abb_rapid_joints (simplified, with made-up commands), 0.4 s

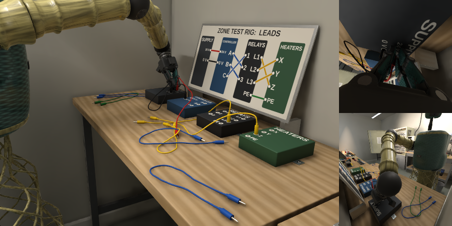R joints 103 -12 52 57 105 96 -32, 844 131 925, 4 -60 -80, 100 5 1, 10. Torso joints 651. Base. Camera 195 -1133 1230, 42 86 -30, 90 -44 0
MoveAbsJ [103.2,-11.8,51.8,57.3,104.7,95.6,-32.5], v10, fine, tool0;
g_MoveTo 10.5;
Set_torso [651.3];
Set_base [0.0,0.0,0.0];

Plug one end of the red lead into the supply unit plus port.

MoveAbsJ [104.0,-1.3,59.8,66.6,107.4,82.5,-31.2], v150, fine, tool0;
g_MoveTo 0.2;
